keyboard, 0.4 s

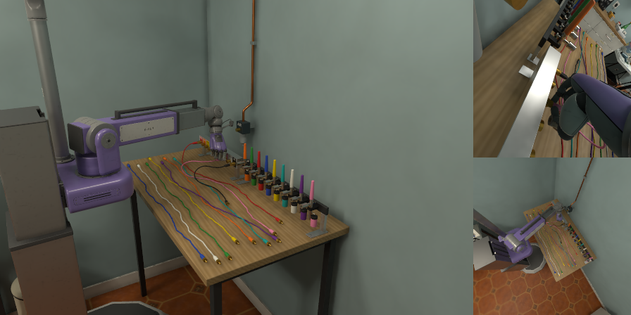R -78 672 1675, -10 98 19, 30 21 -93, 0, tips 11 39 104, 19 57 104, 7 33 70, -8 28 65, -17 31 56. Base. Camera 742, 0 36 93, 100 0 0

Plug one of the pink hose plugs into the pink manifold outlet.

> a6 s5
